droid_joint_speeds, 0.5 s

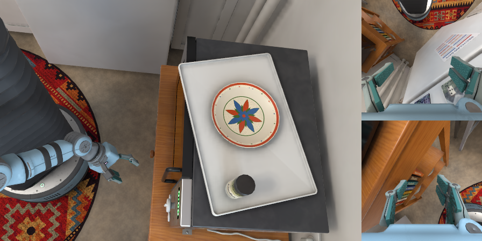R joints -23 24 81 -15 -44 -56, 221 -467 742, 31 -48 -82, -91 10 -40, 70. L joints 105 -14 3 4 -107 14, 538 85 1245, 0 0 -100, 0 100 0, 120. Torso joints 459. Camera 129 -647 1784, 32 17 -93, 73 -67 13

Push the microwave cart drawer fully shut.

done
